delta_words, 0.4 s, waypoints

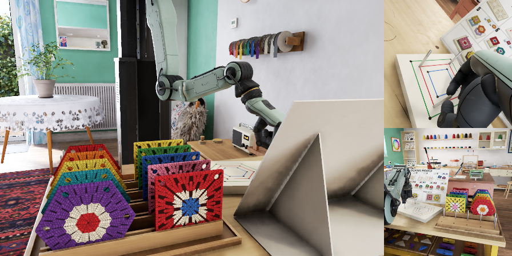R 246 234 794, 0 100 0, 71 0 -70, 3, tips 22 40 129, 24 72 131, 8 52 86, -13 48 77. Camera 304, 0 20 98, 100 -2 0

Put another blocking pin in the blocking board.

R left 2 up 13 open 1t500499500i500500500m500500503r500500502
